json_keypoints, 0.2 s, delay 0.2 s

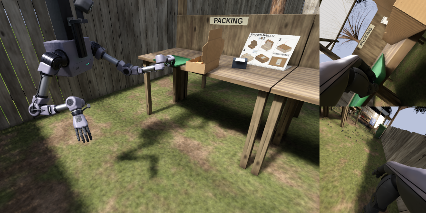R 361 -410 650, 7 0 -100, 74 -67 5, 96, tips 15 -12 123, 26 105 124, 5 106 125, -16 106 122, -40 102 103. L 681 517 870, -1 64 -77, -48 -68 -55, 2, tips 15 -37 124, 21 -52 124, 5 -54 126, -11 -40 62, -27 -38 56. Base. Camera 1096 -1116 1332, -28 83 -48, 95 31 -3
{"right": {"points": [352.0, -410.7, 769.9, 317.9, -370.9, 647.3, 403.3, -449.2, 653.1], "thumb": [15.0, -12.1, 123.1], "index": [25.9, 105.4, 124.4], "middle": [5.0, 106.3, 125.3], "ring": [-16.1, 106.2, 121.7], "little": [-39.7, 102.0, 103.2]}, "left": {"points": [681.8, 440.5, 962.0, 675.6, 509.6, 863.5, 686.2, 524.3, 875.6], "thumb": [15.0, -36.5, 124.3], "index": [20.9, -52.5, 124.4], "middle": [5.0, -54.1, 125.8], "ring": [-11.4, -40.0, 62.2], "little": [-27.1, -37.8, 56.4]}, "base": [0.0, 0.0, 0.000]}

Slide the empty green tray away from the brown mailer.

{"right": {"points": [351.9, -410.6, 769.5, 317.9, -371.0, 646.9, 403.3, -449.3, 652.8], "thumb": [15.0, -12.0, 123.1]}, "left": {"points": [638.5, 501.9, 963.6, 638.5, 571.8, 865.5, 649.1, 584.6, 876.7], "thumb": [16.9, -51.5, 119.4], "index": [20.9, -46.7, 122.5], "middle": [5.0, -44.9, 121.4], "ring": [-11.4, -41.2, 59.6], "little": [-27.2, -39.0, 54.0]}, "base": [0.2, -0.1, 0.000]}
